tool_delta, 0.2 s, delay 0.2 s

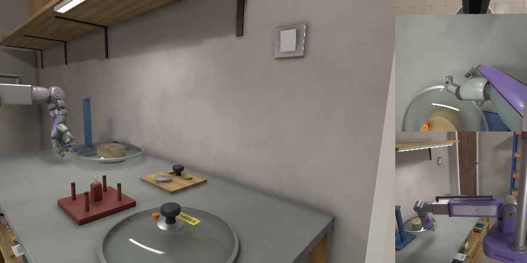R -510 224 1029, 82 58 -3, -55 76 -35, 24, tips 59 55 103, 16 111 111, 3 78 122, -12 54 109, -21 40 86. Base. Camera 309, 0 15 99, 100 -2 0

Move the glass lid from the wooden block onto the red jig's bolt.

R500500500500500500499t503548468i510527484m501566481r495585486l479578496
